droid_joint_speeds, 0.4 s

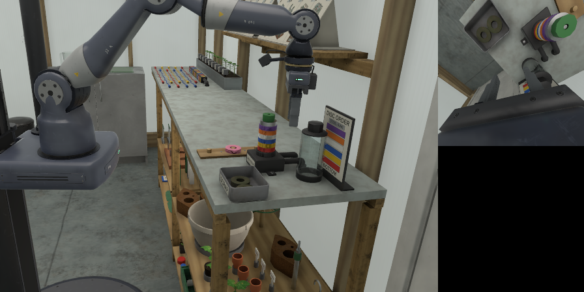R joints 10 53 42 0 85 0, 657 -104 189, 0 0 -100, 18 98 0, 54. Torso joints 544. Base. Camera 414 -975 434, 6 94 -35, 100 -6 4

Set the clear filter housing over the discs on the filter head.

[-0.18, 0.39, -0.72, 0.00, 0.34, 0.16, 0.51, 0.000, 0.000, 0.000, 0.000]
